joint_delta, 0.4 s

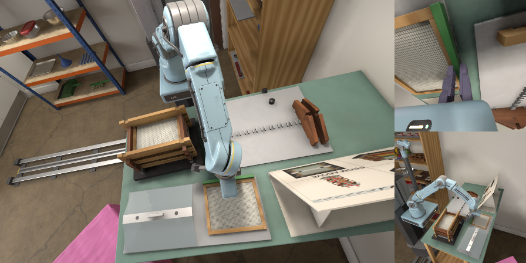R joints -21 50 -14 80 -1 59 -102, 652 141 32, 0 1 -100, -100 2 0, 9. Torso joints 498. Base. Camera 821 139 650, -51 -11 -86, 11 98 -19

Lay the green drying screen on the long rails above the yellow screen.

R489443477497473574475492 B500500500
